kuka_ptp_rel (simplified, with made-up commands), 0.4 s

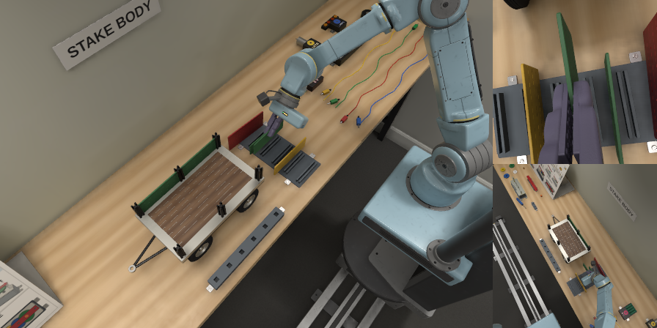R joints 21 36 57 109 11 35 90, 499 286 958, 0 69 -72, 100 -1 -1, 2. Torso joints 426. Base. Camera 148 745 1740, 36 -37 -86, -74 -67 -2

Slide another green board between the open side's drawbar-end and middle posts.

PTP_REL {A1 -10.08, A2 -5.11, A3 -2.24, A4 -6.92, A5 -1.42, A6 4.15, A7 9.50}
GRIP(0.0)
